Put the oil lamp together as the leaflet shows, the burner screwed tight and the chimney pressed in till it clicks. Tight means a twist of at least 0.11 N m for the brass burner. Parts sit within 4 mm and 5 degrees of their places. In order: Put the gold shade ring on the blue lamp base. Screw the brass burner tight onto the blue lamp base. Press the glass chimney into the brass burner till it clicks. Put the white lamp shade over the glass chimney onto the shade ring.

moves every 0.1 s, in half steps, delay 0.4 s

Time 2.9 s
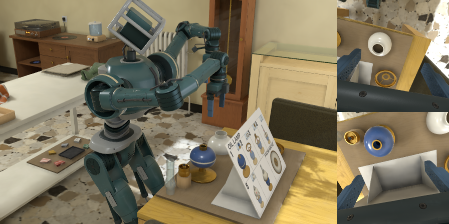C522 R550643608501600500548500588110e502608553 L552634687500600499549501587110e523588756

L532490503484472500500
L543488504477466500500e509548519
L550486506472460503500e514560518
L559488506469456506500e517564515
L565490506469450508500e520568512
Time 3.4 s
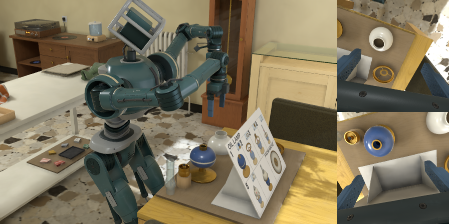C522 R550643608501600500548500588110e502608553 L557632688501600490535509593110e523593759

L571494505467448514500e527576506
L576500503465446519500e537578496
L580508496466446524500e544578485
L581512485469446531500e553576475
L582518473469448535500e559574460
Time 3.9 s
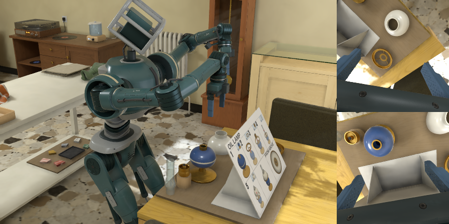C522 R550643608501600500548500588110e502608553 L574629690504593463492538592110e529611762

L583522457473452538500e562560449
L579524439478456542500e568552434
L574520421484458543500e572538421
L564516404489462545500e570520412
L555510393496466543500e566506404
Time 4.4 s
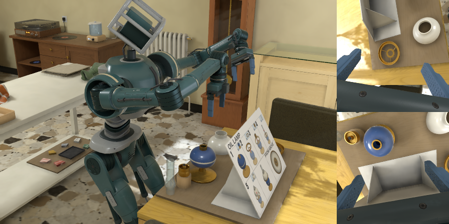C522 R550644608501600500548500588110e502608553 L594632686503580440442550564110e540628756

L547504384504468538500e563492395
L536496379509468536500e552478396
L525486380514468531500e543460398
L515478386518470524500e536450396
L509470393520470518500e524444401
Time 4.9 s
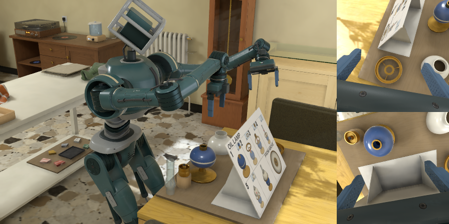C522 R550643608501600500548500588110e502608554 L613636658493573432407519530110e563636728

L505466402521468512500e511440408
L500462413521468508500e503438414
L496458424520470503500e496436420
L496458439517470499500e489444435
L496458449516472496500e483450443
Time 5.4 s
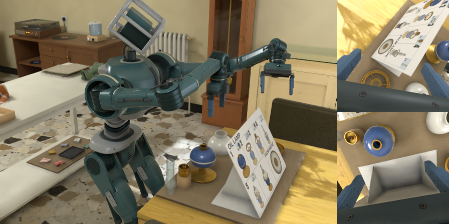C522 R550643608501600500548500588110e502608554 L618631630492581442400494505110e570626704

L495462459514474496500e483450450
L495464467510478494500
L496472476508482494500
L496480484505488495500
L498486491503492497500
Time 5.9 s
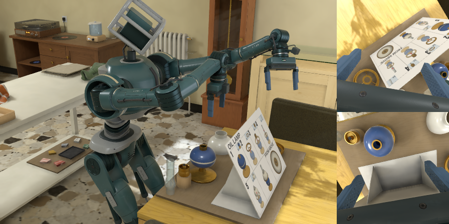C522 R550643608501600500548500588110e502608554 L617619611506591458404494474110e568607681

hold
L500498500
hold
hold
R495506496500498500460 L498496501502500501460
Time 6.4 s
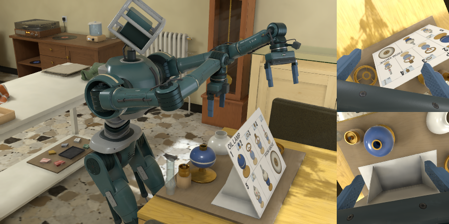C522 R550643608501600500548500588110e502608553 L616614607514592463407499463110e565602675

R486514490500494500460e488496484 L492496506504498501460
R472528480500486500460e476494468 L481506515506496502463
R461540470500478500500e467508453 L470522527508496502500
R451550466502472501500e467530449 L459540542511496505500
R446554462501470502466e463538448 L455556556513496506500
R444556462499468502500e460536451 L457566565511496505500
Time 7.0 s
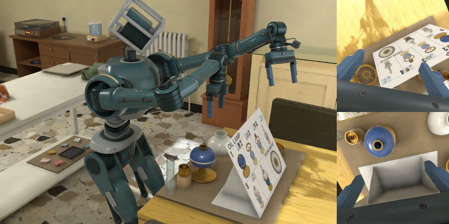C522 R549645607501600500546500589110e501608552 L615613608513593465407499463095e565601675

R446556462500468500500 L462570568510494507500
R446556462502468501500 L470572570510496507500
R446556462501468502500 L476574570511496505500
R448560463499468502500 L484576572511496505500
R451562466500468500500 L492576573510496507500
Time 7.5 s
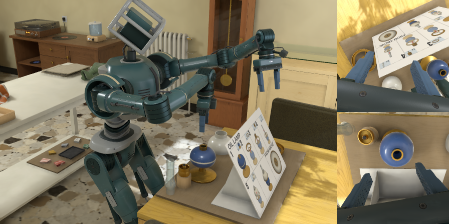C522 R534660596501600500519500598070e488617535 L604627622512596475409500458067e570613696

R460564472500474500500 L501576569510496507500
R471562479500480500500 L508578567509496507500
R484548489 L518580563509496505500
R495530496 L526580557509496505500
R500512500499500502500 L535582547509496505500
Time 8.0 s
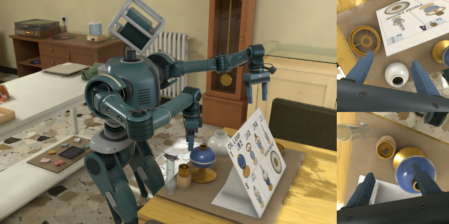C522 R522675587500600501491499600068e476625527 L599646640508598485411500455067e569622711

R500504500 L544582537509496505500
L552582523509498505500
L558580508507498504500
L558580493506498502500
L555580482504498501500
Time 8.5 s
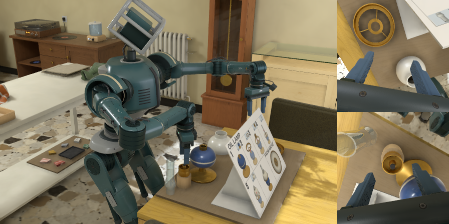C522 R518686584500600500482500598068e472631525 L606670657503600494413500451067e566632722

L541572480504498501500
L526562482
L511542489
L504526495
L501512498
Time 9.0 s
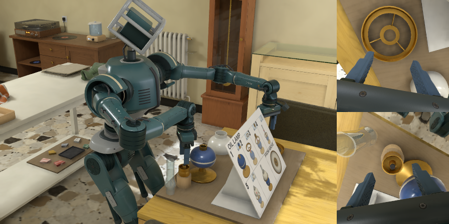C522 R518686584499600500482500598068e472631525 L621692657499600500414499449067e568639708

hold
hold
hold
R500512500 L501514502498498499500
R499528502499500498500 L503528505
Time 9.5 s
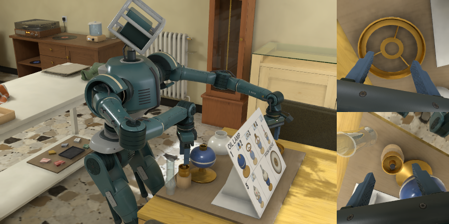C522 R518686584499600500482500598068e472631525 L623701655499600500414500448067e568641705

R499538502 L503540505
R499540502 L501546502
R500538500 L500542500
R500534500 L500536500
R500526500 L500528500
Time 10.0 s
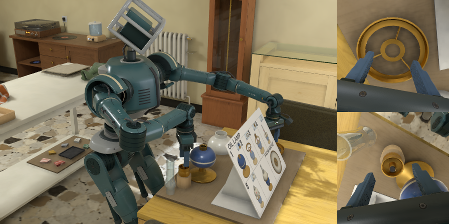C522 R518690584500600500482500598068e472632525 L624705656500600499415500447067e568643705

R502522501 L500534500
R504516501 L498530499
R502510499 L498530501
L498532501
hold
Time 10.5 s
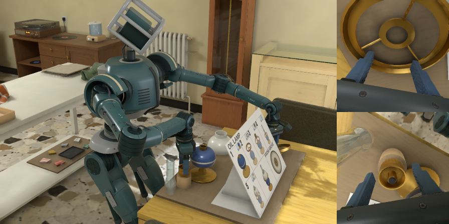C522 R517699584501600500482501598068e472637525 L624712656500600499415500447068e567646703

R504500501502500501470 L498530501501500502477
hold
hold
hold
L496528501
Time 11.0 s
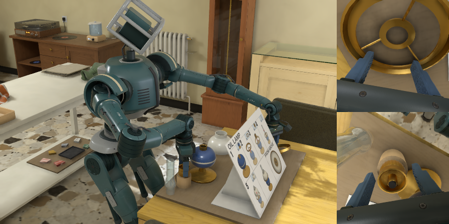C522 R517701584501600500482500598067e471638525 L624713656501600499415500447068e567646703

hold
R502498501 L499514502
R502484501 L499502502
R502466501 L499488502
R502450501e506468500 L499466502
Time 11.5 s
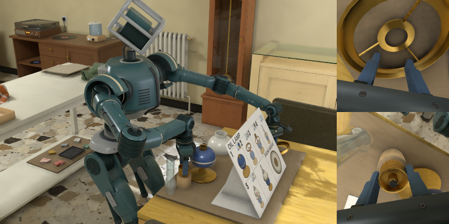C522 R517701584501600500482500598046e471638525 L624714655500600499415499447045e567647702

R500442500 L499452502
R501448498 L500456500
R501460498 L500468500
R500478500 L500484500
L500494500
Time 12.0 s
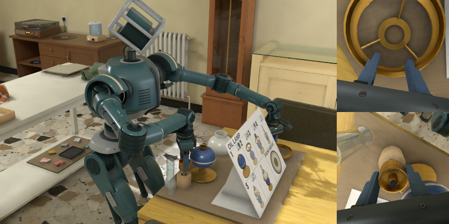C522 R518692584501600500482500598046e471634525 L624710656500600500415500447045e568646704

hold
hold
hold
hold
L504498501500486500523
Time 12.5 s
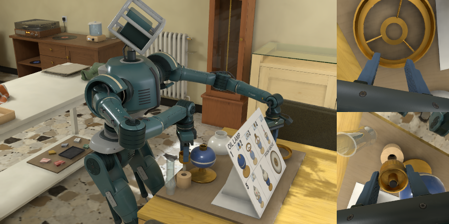C522 R518685584501600500482500598046e471630524 L624704656500600500415500447045e568643706

L510492501500470500500
L517488499500456500500
L520486495500444500500
L522484489500438500500
L520484481501436498500
L515486475501434498500
L512488472500436500500
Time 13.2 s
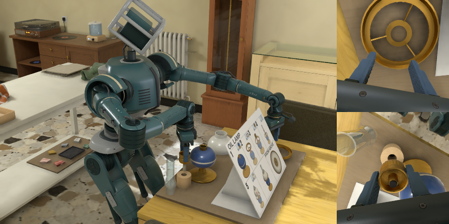C522 R518685584501600500482500598046e471630524 L626702656500600500427499431065e569642704

L507492475500440500500
L503496480500450500500
L503506490500470500500
L501514496
L500512500
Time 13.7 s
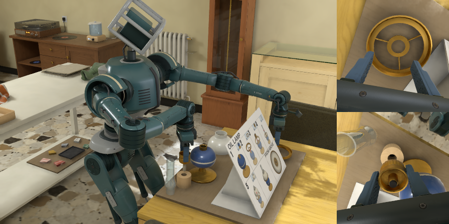C522 R518685584501600500482500598046e472630524 L631698650500600499486499401068e570640692

hold
hold
hold
L498516499
L496532501
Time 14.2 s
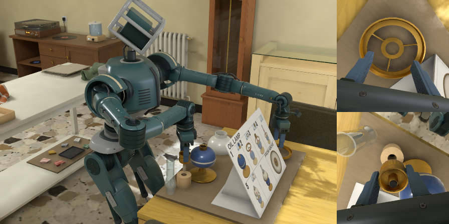C522 R518685584501600501482500598046e471630524 L631700648500600499505499400068e569640690

L498542501
L500546500
L500546500
L500538500
L499530502
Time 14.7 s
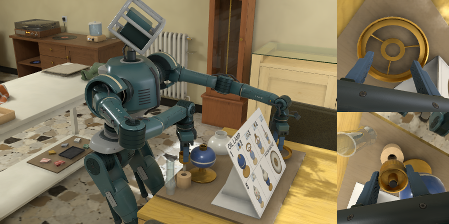C522 R518685584501600500482500598046e471630524 L631705648500600499505499400068e569643689

L500522500
L501516498
L500510500
L499506502
L499504502500500500477
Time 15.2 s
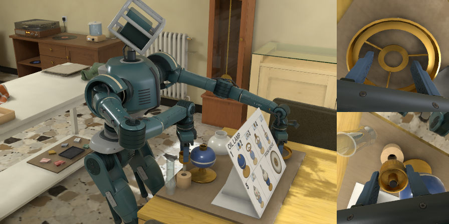C522 R518685584501600500482500598046e471630524 L631715648500600499504500400068e567647685

hold
hold
hold
L500502500
L500490500
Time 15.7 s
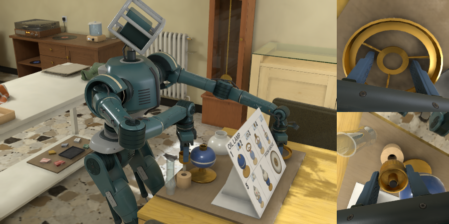C522 R518685584501600500482500598046e471630524 L631716648500600499504499400061e567647685

L500474500
L500458500
R500498500498500499500 L500452500
L500456500
R500500500 L500466500500500500500
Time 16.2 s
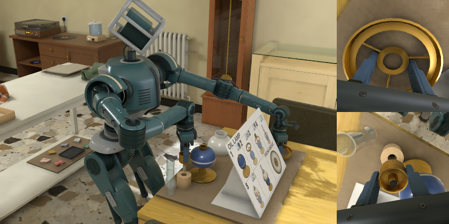C522 R518686584501600501482500598046e471630524 L631714648500600500505500400055e568646686

L500480500
hold
hold
hold
hold
